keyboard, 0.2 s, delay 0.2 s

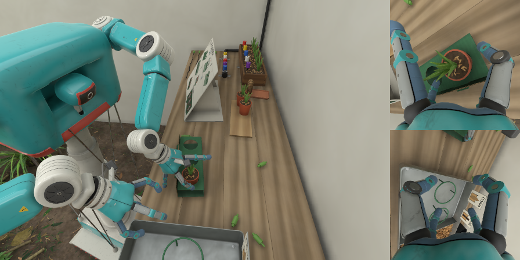R -115 476 262, 59 79 17, 74 -43 -52, 85, tips 0 -49 123, 50 0 123, 0 49 123, -50 0 123. L -30 589 459, 56 82 12, 21 0 -98, 102, tips 0 58 123, 95 0 110, 0 -58 123, -96 0 108. Camera 656, -1 65 76, 100 1 0

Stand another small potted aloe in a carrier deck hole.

L> a11 r22 s1
